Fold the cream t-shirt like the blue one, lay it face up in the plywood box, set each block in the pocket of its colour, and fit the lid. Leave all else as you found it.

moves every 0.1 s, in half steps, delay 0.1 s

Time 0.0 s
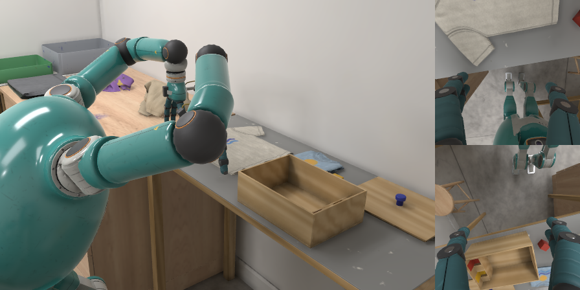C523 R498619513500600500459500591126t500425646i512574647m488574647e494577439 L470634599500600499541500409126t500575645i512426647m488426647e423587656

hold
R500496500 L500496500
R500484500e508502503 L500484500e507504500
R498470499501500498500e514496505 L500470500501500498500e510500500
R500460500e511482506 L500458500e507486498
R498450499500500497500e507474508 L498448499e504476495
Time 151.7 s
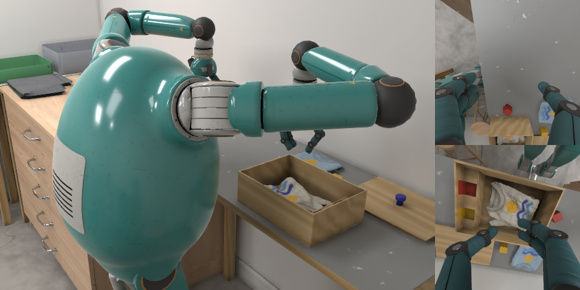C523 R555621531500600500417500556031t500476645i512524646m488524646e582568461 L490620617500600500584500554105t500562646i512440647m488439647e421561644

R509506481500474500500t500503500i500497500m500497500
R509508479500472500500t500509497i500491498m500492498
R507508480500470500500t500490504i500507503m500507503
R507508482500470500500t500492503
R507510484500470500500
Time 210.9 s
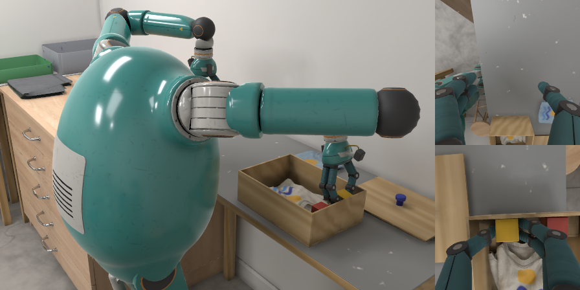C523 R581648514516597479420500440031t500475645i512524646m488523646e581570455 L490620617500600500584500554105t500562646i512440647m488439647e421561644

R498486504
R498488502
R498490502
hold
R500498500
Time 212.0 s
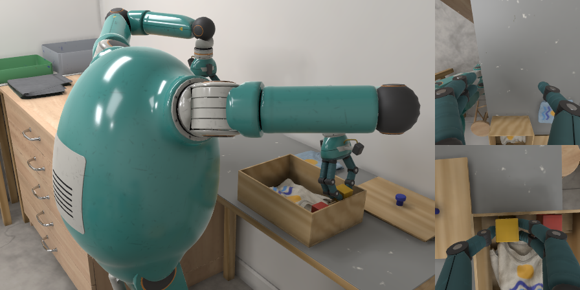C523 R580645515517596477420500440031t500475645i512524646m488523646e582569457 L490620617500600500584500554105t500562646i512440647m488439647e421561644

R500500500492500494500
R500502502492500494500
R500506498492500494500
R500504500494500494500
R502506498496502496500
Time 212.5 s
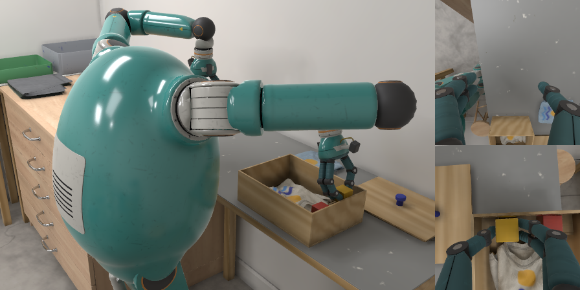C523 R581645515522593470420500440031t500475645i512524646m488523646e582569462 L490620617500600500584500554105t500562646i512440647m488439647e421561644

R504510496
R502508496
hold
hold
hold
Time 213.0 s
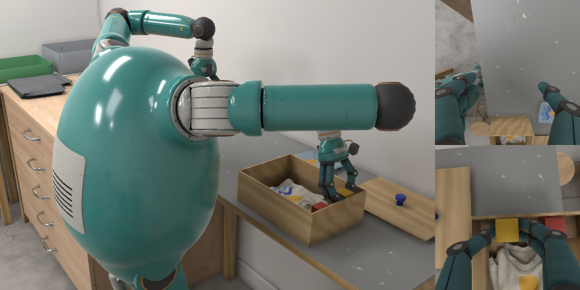C523 R581647514523592468419500441031t500475645i512524646m488523646e582570462 L490620617500600500584500554105t500562646i512440647m488439647e421561644

hold
R500502500
hold
R502504500
R502506500
R500508500
R500508500
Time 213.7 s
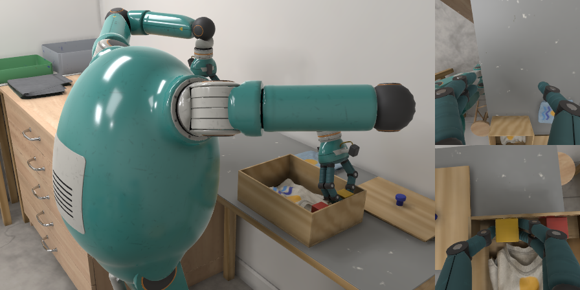C523 R581648514523592468419500441031t500475645i512524646m488523646e582570462 L490620617500600500584500554105t500562646i512440647m488439647e421561644

R500508500
hold
hold
Rt500507498i500495499m500497500
hold
hold
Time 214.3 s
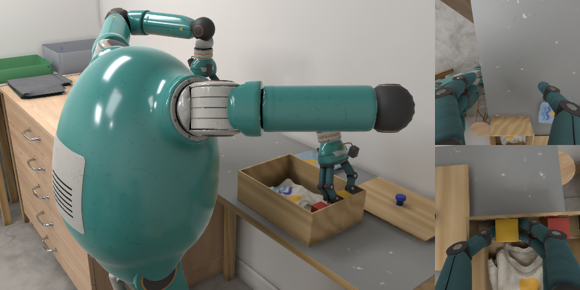C523 R581649514523592468419499441031t500475645i512524646m488523645e582571463 L490620617500600500584500554105t500562646i512440647m488439647e421561644

R500502498
R500500498
R500498498
hold
R500500500
hold
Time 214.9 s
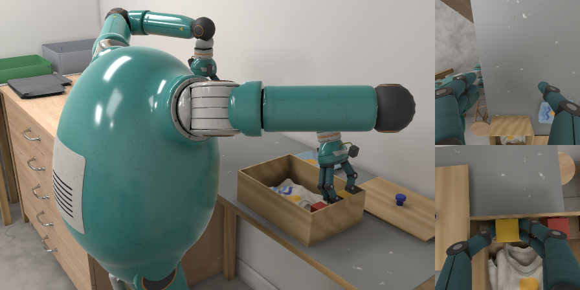C523 R581649514523592468419500441031t500476645i512524646m488524646e582571462 L490620617500600500584500554105t500562646i512440647m488439647e421561644

Rt500506498i500496499m500496500
Rt500502500i500498500m500498500
Rt500499500i500501500m500501500
Rt500498500i500502500m500502500
Rt500497500i500503500m500503500
Rt500498500
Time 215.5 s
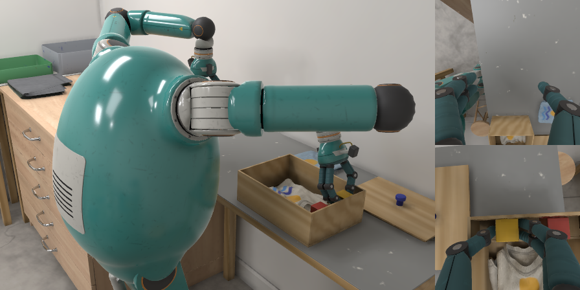C523 R581649514523592468419500441034t500474645i512525647m488525646e582571462 L490620617500600500584500554105t500562646i512440647m488439647e421561644

hold
Rm500502500
Rm500502500
Rm500502500
Rm500502500
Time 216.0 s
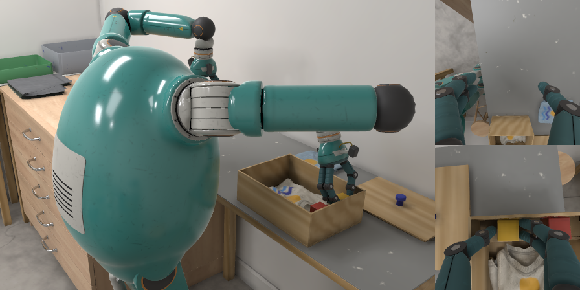C523 R581649514523592468419500441038t500472645i512527647m488526646e582571462 L490620617500600500584500554105t500562646i512440647m488439647e421561644

Rm500502500
hold
hold
R500490502
R498480502
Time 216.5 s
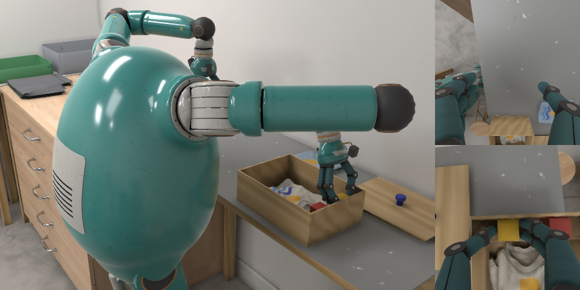C523 R581649514523592468419500441038t500472645i512527647m488528646e582571462 L490620617500600500584500554105t500562646i512440647m488439647e421561644

R496470504m500499500
R496466504
R498464504t500499500
R498462504
R500464504
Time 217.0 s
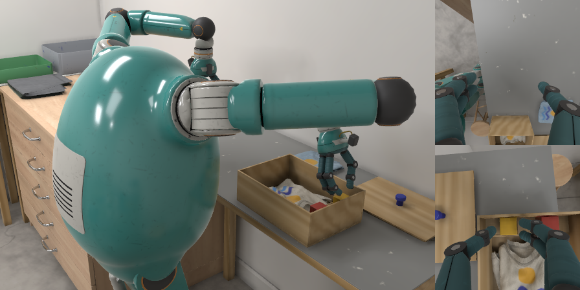C523 R580640515523592468419500441039t500472645i512527647m488528646e582566462 L490620617500600500584500554105t500562646i512440647m488439647e421561644

R502464506
R502470506
R502476504m500500501
R502486502
R500496500
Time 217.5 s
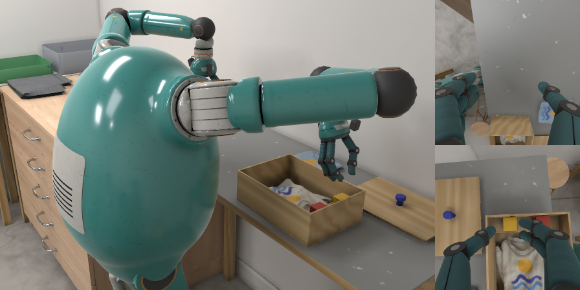C523 R581631516523592468419500441039t500471645i512527647m488528646e581562462 L490620617500600500584500554105t500562646i512440647m488439647e421561644

hold
hold
R508494504t500496500i500504500m500504500
R514486507t500488500i500513500m500512500
R521480511t500480500i500521500m500520500
R523478513502498502500t500480500i500520500m500520500
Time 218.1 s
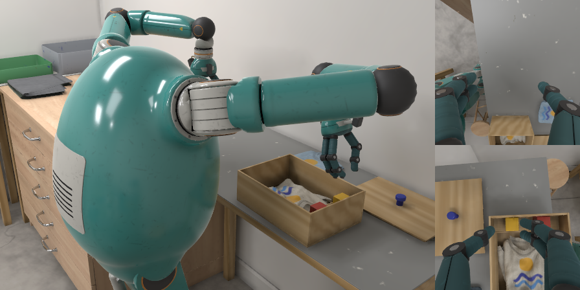C523 R583629517523592468419500441052t500465645i512534647m488534647e581561463 L490620617500600500584500554105t500562646i512440647m488439647e421561644

R527474512
R529472512502500502500
R529472514
R529470514502500500500
R529470514502500500500
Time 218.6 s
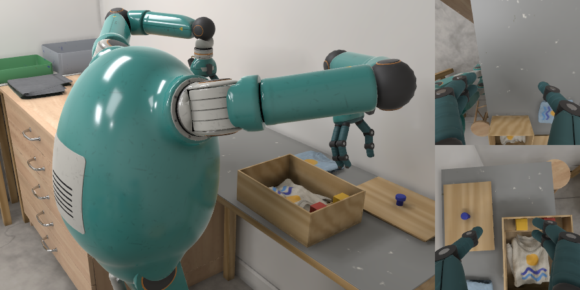C523 R591622521521593470420499441085t500448645i512550647m488550647e581559464 L490620617500600500584500554105t500562646i512440647m488439647e421561644

R529472514502500502500
R527474514
R525476513502500500500
R521480509e498486506
R516484507502500500500
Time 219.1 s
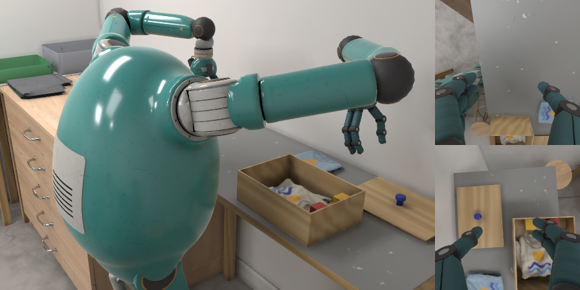C523 R598614525520594472419500441085t500448645i512550647m488550647e581556466 L490620617500600500584500554105t500562646i512440647m488439647e421561644

R508490504
R502496502
hold
hold
R510506503502500502500t500506500i500496500m500497500
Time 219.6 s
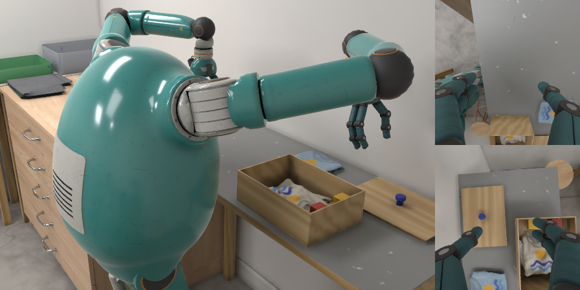C523 R600613526521594472420500441085t500448645i512550647m488550647e581555467 L490620617500600500584500554105t500562646i512440647m488439647e421561644

R522510507t500514500i500489500m500489500
R529512508504498504500i500489500
R529514510506498506500i500488500m500489500
R531518512506500504500i500488500m500488500
R533520512506500504500t500508500i500489500m500489500
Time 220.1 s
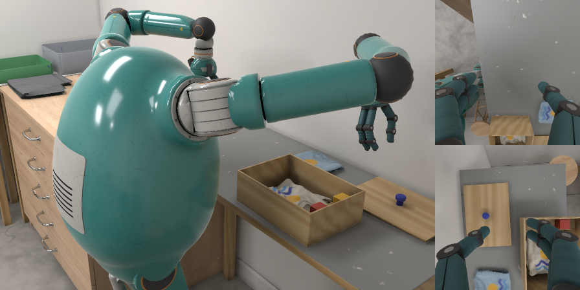C523 R607616528517596477420500440059t500461645i512537647m488538647e581558468 L490620617500600500584500554105t500562646i512440647m488439647e421561644

R535522512508500506500t500503500i500499500m500498500
R535524512508498506500t500508499i500497499m500497499
R535526512508498506500t500504500i500498500m500497500
R535528512508500506500i500496499m500495499
R531530510508500506500i500498500m500497500
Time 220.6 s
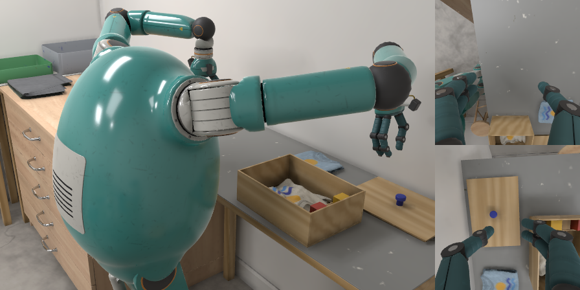C523 R615623531512598483420499440045t500469645i512531647m488531647e582562470 L490620617500600500584500554105t500562646i512440647m488439647e421561644

R529532510508498506500t500503500i500498500m500498500
R527532508508498506500t500501500i500500501m500500501
R525534509508500506500m500501500
R521536509508500506500t500499500m500501500
R518534507508500506500
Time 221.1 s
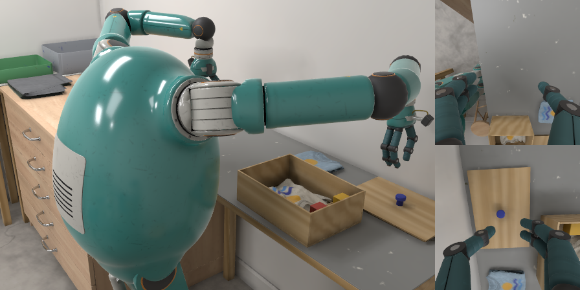C523 R623633534506599491421499439042t500470645i512530647m488529647e583569474 L490620617500600500584500554105t500562646i512440647m488439647e421561644

R514534505508500506500
R512534503508500504500i500500499
R510534501506498504500e500512504
R510532501
R506532504504500502500
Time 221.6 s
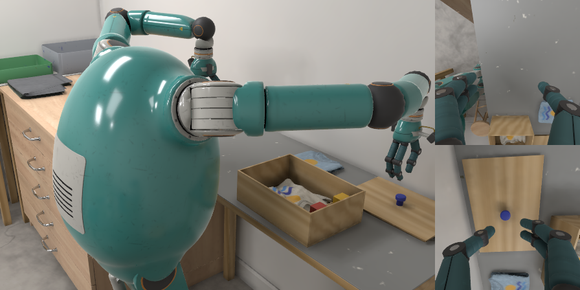C523 R626642535502600497421500439043t500470645i512529646m488530647e582574476 L490620617500600500584500554105t500562646i512440647m488439647e421561644

R504532502
R504526500502500502500
R504522500502500502500
R502514502
R500504502
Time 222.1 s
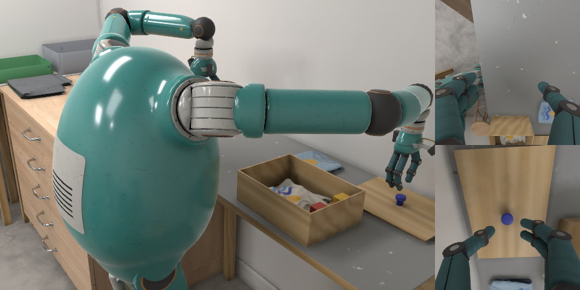C523 R627649536500600499421500439043t500470645i512529646m488530647e582578477 L490620617500600500584500554105t500562646i512440647m488439647e421561644

R500500500
hold
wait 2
R502506500
R502512500
R504518498
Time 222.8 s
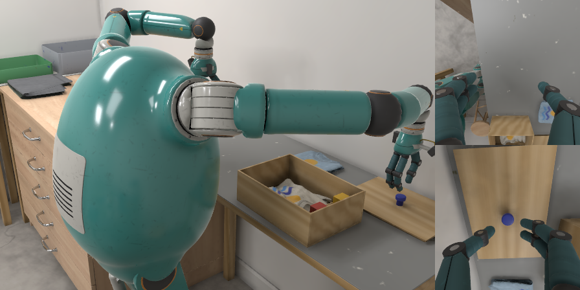C523 R628650536500600500421500439043t500470645i512529646m488530647e582579477 L490620617500600500584500554105t500562646i512440647m488439647e421561644

R504522498
R504524500
R502524500
R500526500
R500526500
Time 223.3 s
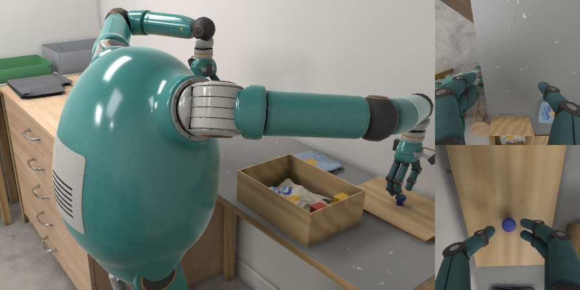C523 R628655535500600499421500439043t500470645i512529646m488530647e582582478 L490620617500600500584500554105t500562646i512440647m488439647e421561644

R502524500
R502522500
R500520502
R500516500
hold
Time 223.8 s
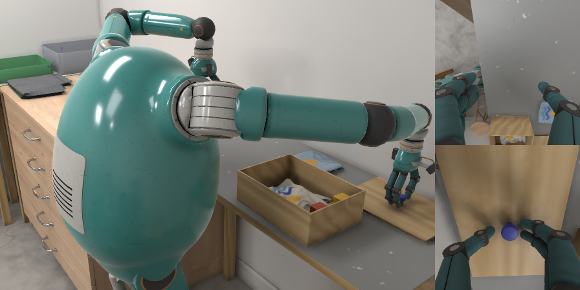C523 R628662535500600500421500439043t500470645i512529646m488530647e581585480 L490620617500600500584500554105t500562646i512440647m488439647e421561644

R500502500
hold
Rm500499500
Rt500504500i500496500m500496500
Rt500505500m500495500
Ri500496500
Rt500505500i500496500m500495500
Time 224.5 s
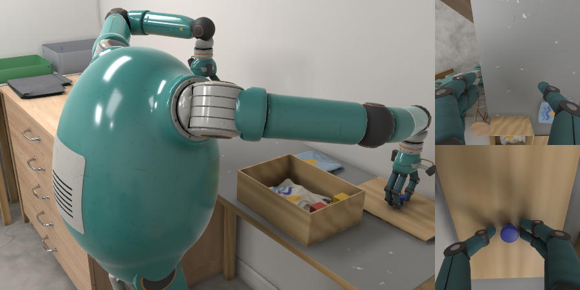C523 R628663535500600499421500439038t500473645i512527646m488528646e581586480 L490620617500600500584500554105t500562646i512440647m488439647e421561644

Rt500505500i500496500m500495500
Rt500505500i500496500
Rt500505500i500496500m500495500
Rt500505500i500496500m500496500
Rt500505500i500496500m500496500
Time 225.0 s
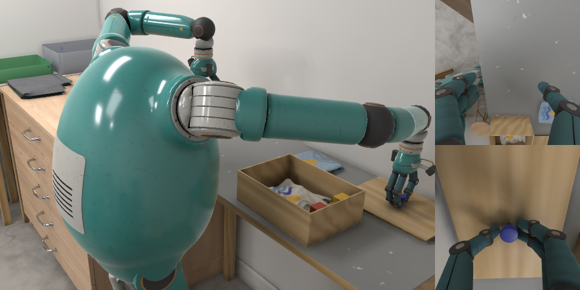C523 R628663535500600500421500439024t500480645i512521646m488521646e581586480 L490620617500600500584500554105t500562646i512440647m488439647e421561644

Rt500505500i500496500m500496500
Rt500505500i500496500m500496500
Rt500505500i500496500m500496500
Rt500505500i500496500m500496500
Rt500501500i500501500m500499500
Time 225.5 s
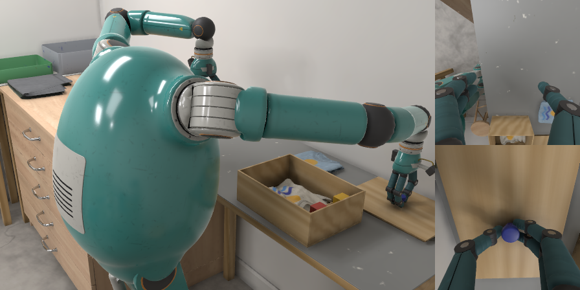C523 R628663535500600500421500439014t500485646i512517646m488516646e581586480 L490620617500600500584500554105t500562646i512440647m488439647e421561644

Rt500505497i500496498m500496498
Rt500511495i500491497m500492497
Rt500514494i500488496m500489496
R500498500t500513494
Rm500489496
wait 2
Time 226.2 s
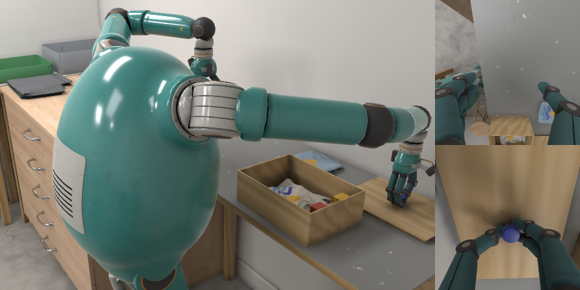C523 R628663535500600499421500439009t500488644i512515646m488514646e581586480 L490620617500600500584500554105t500562646i512440647m488439647e421561644

hold
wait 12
R498490498
R498484498
R498480498
R498480498
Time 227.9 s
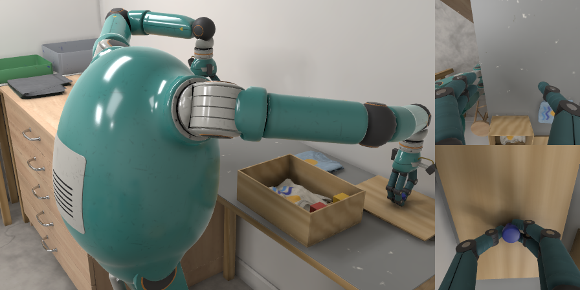C523 R628661535500600499421500439009t500488644i512515646m488514646e582585479 L490620617500600500584500554105t500562646i512440647m488439647e421561644

R498474498
R496472498
R496472498
R496472498
R494470498e502478492
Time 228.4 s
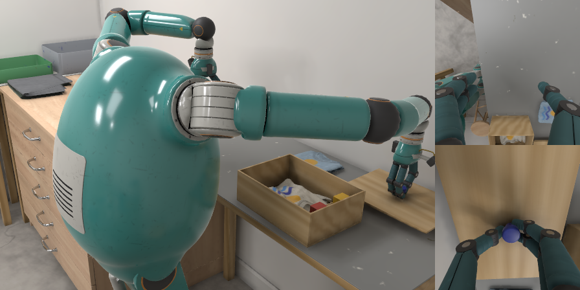C523 R627654535500600500421500439009t500489644i512515646m488514646e582581476 L490620617500600500584500554105t500562646i512440647m488439647e421561644

R494470498e502478492
R494470498e502482492
R494472498e501486490
R494468498t500511495i500489495e501484490
R492470498e502484492
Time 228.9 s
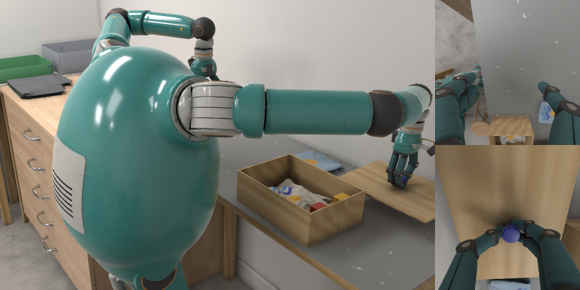C523 R626646534500600500421500439009t500489644i512515646m488514646e583576473 L490620617500600500584500554105t500562646i512440647m488439647e421561644

R494468498e500484492
R494470498e500486494
R492472500e500484494
R490474503
R492474502
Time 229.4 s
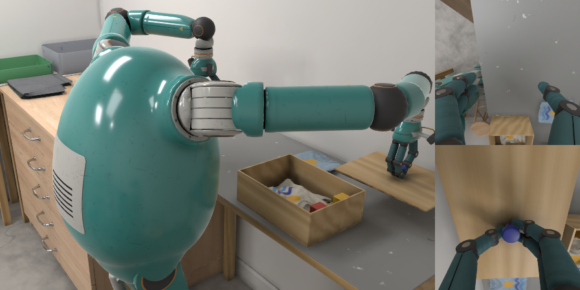C523 R624639534500600500421500439009t500488644i512515646m488514646e583573472 L490620617500600500584500554105t500562646i512440647m488439647e421561644

R494474500
R494476500
R494478502
R494480502
R494484500
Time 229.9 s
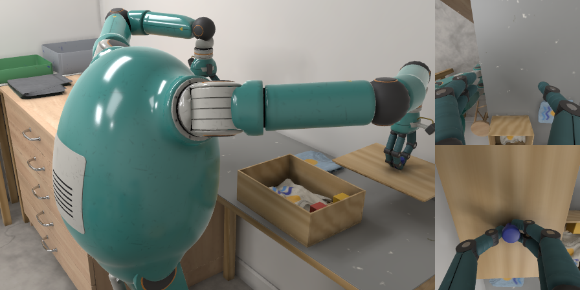C523 R623633534500600500421500439009t500488644i512515646m488514646e583570471 L490620617500600500584500554105t500562646i512440647m488439647e421561644

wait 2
R500498500
hold
R498498500
R490498499
R482498497
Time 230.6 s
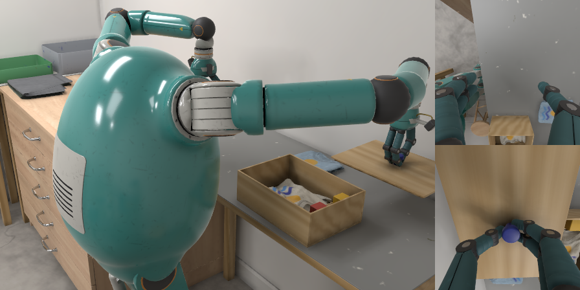C523 R621631535500600500421500439009t500488644i512515646m488514646e583569470 L490620617500600500584500554105t500562646i512440647m488439647e421561644

R476498497
R472498498
R470498500
R468498498
R466498498
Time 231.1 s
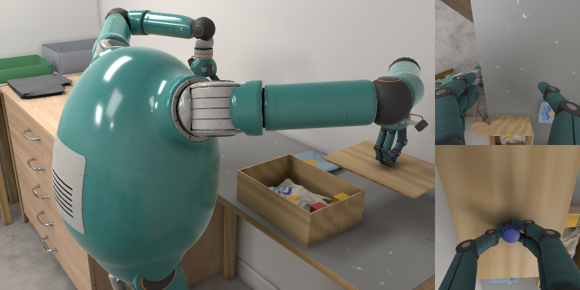C523 R614631534500600500421500439009t500488644i512515646m488514646e582568465 L490620617500600500584500554105t500562646i512440647m488439647e421561644

R464498498
R460498498
R458500498
R458500496e497490486
R458498496
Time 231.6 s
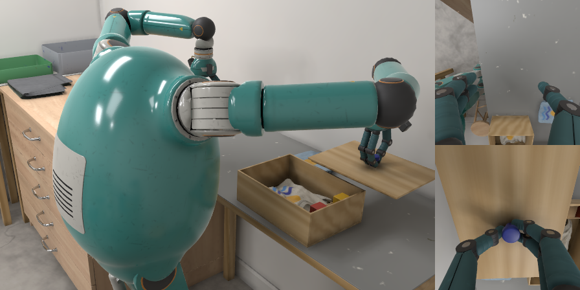C523 R603632534500600500421500439009t500488644i512515646m488514646e582567461 L490620617500600500584500554105t500562646i512440647m488439647e421561644

R456498497
R456500497
R456500497
R454500499
R454500499500502502500
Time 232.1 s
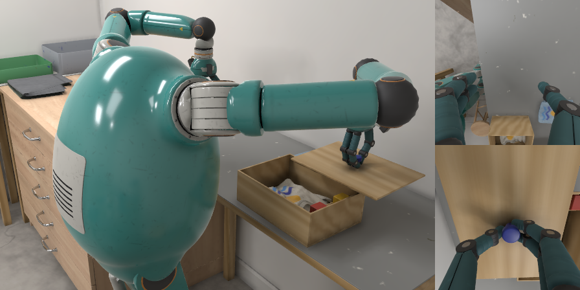C523 R591632533500600500421500439009t500488644i512515646m488514646e581566458 L490620617500600500584500554105t500562646i512440647m488439647e421561644

R454500497
R454500497
R454500499
R456502499500502500500
R456502499
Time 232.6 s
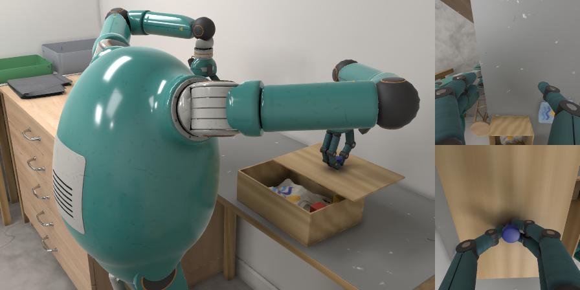C523 R578632532500600500420500440009t500488644i512515646m488514646e581566457 L490620617500600500584500554105t500562646i512440647m488439647e421561644

R458502498e500494502
R460504498500502502500e500494504
R462504496
R464504496
R466504498
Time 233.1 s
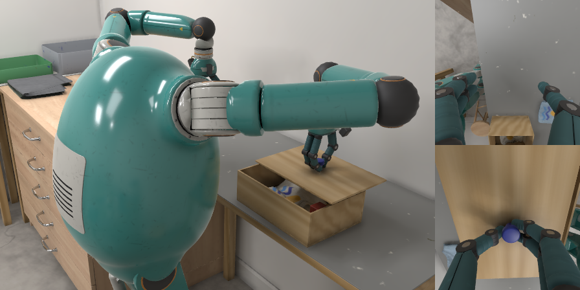C523 R567634532499600500419499441009t500488644i512515646m488514646e581566458 L490620617500600500584500554105t500562646i512440647m488439647e421561644

R468504500
R472506500
R476510499
R478512499
R482510499
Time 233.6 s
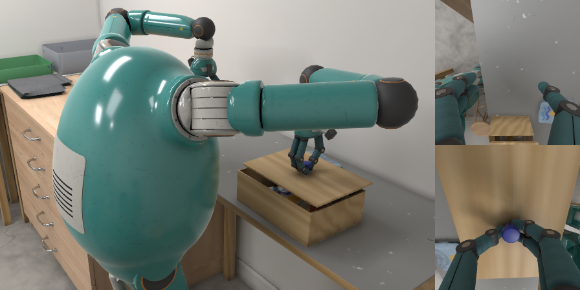C523 R560636531499600500419499441009t500488644i512515646m488514646e582567460 L490620617500600500584500554105t500562646i512440647m488439647e421561644

R490504499
R498500500
hold
R500498500
hold
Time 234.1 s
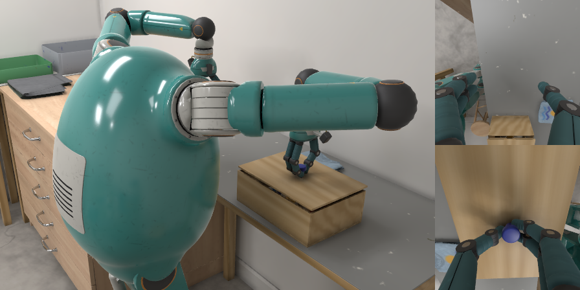C523 R557638531499600500419499441009t500488644i512515646m488514646e582568460 L490620617500600500584500554105t500562646i512440647m488439647e421561644

R500498502
R498500504
R498502502
R500502502
R500502500
R500504500
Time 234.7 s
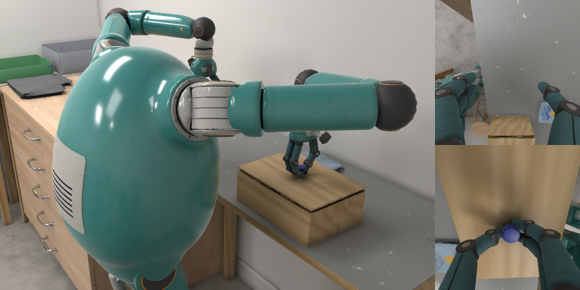C523 R557638532499600500419499441009t500488644i512515646m488514646e582569461 L490620617500600500584500554105t500562646i512440647m488439647e421561644

R500504500t500510496i500489496m500489496
R500504500
R500504500
R500504500
R500502500
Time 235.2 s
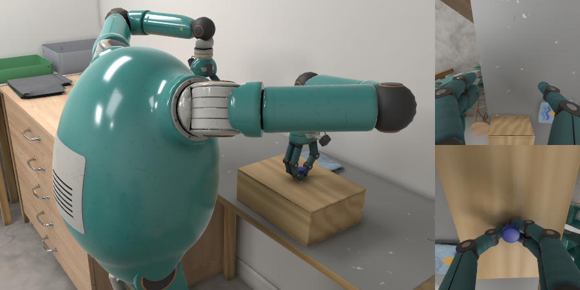C523 R557640532499600500419499441009t500488644i512515646m488514646e582570461 L490620617500600500584500554105t500562646i512440647m488439647e421561644

R500502500
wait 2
R498504498
R500506498
R500508498
R500512498
R500514498
R500516498
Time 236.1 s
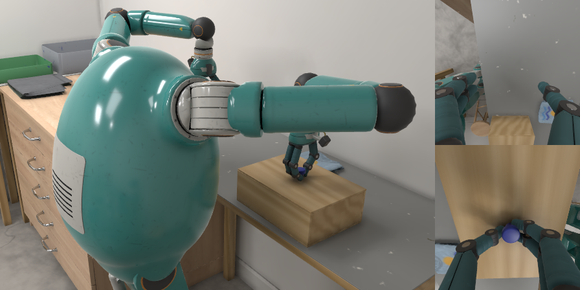C523 R557640532499600501419500441009t500488644i512514645m488514645e582570461 L490620617500600500584500554105t500562646i512440647m488439647e421561644

hold
R500518498t500513495i500491497m500491497
hold
R500520498
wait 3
R500524498
hold
R498526496
hold
hold
R498522498
R498518496
R498512496
R498508496
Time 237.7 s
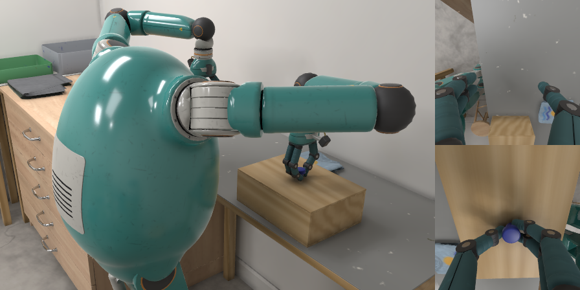C523 R557640532499600501419500441009t500489644i512515645m488514645e582570461 L490620617500600500584500554105t500562646i512440647m488439647e421561644

R498504498
R498500498
R500496498
R500494498
R500494500
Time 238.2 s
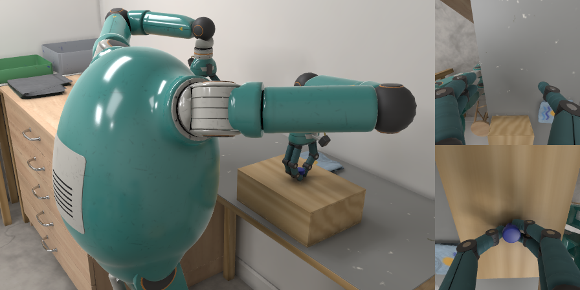C523 R557640532499600500419499441009t500489644i512516646m488515646e582570461 L490620617500600500584500554105t500562646i512440647m488439647e421561644

R500496500
hold
hold
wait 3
R500502500
hold
